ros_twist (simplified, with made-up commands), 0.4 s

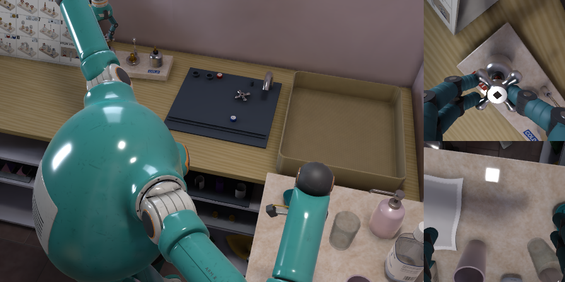R 303 -382 254, 0 1 -100, 50 87 0, 126, tips 0 -75 146, 12 74 147, -12 74 147. L 181 776 140, -4 -1 -100, 97 24 -4, 28, tips 0 21 144, 12 -25 146, -12 -23 146. Base. Camera -128 -790 1187, 31 61 -73, 90 -44 1

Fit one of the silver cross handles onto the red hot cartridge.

right_twist: {linear: {x: 0.000, y: 0.000, z: 0.000}, angular: {x: 0.00, y: 0.00, z: 0.00}}
right_gripper: {position: 0.126}
right_thumb: {thumb_x: 0.000, thumb_y: 0.000, thumb_z: 0.000}
right_index: {index_x: 0.000, index_y: 0.000, index_z: 0.000}
right_middle: {middle_x: 0.000, middle_y: 0.000, middle_z: 0.000}
left_twist: {linear: {x: 0.001, y: -0.002, z: -0.006}, angular: {x: 0.00, y: 0.00, z: 0.00}}
left_gripper: {position: 0.013}
left_thumb: {thumb_x: 0.000, thumb_y: 0.001, thumb_z: 0.002}
left_index: {index_x: 0.000, index_y: 0.001, index_z: -0.003}
left_middle: {middle_x: 0.000, middle_y: 0.000, middle_z: 0.000}
cmd_vel: {linear: {x: 0.000, y: 0.000}, angular: {z: 0.000}}
